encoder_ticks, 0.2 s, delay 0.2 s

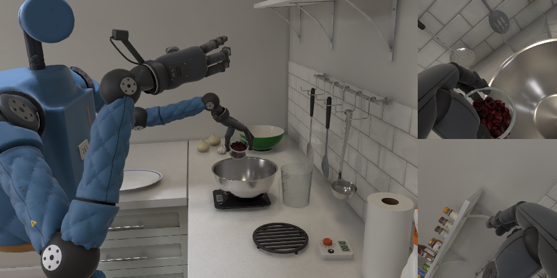R joints 36 40 2 137 -119 54 -72, 430 -177 647, 22 96 16, 97 -23 6, 96, tips 17 -13 122, 29 106 124, 6 107 125, -18 107 121. L joints 37 45 -23 83 37 -71 19, 581 449 206, -2 5 -100, -99 -15 1, 73, tips 17 -6 124, 28 -96 125, 6 -95 125, -17 -92 121. Torso joints 588. Camera 418 -1027 702, 3 96 -29, 100 -5 -5
2462,2501,2066,3605,689,2659,1230,96,17,-13,122,29,106,124,6,107,125,-18,107,121,2466,2562,1791,2991,2467,1240,2260,73,17,-6,124,28,-96,125,6,-95,125,-17,-92,121,588

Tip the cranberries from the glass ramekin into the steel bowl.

2462,2501,2066,3605,689,2658,1229,96,17,-13,122,29,106,124,6,107,125,-18,107,121,2482,2559,1761,2987,2443,1236,2226,58,20,-35,121,27,-81,127,5,-84,124,-17,-93,121,588
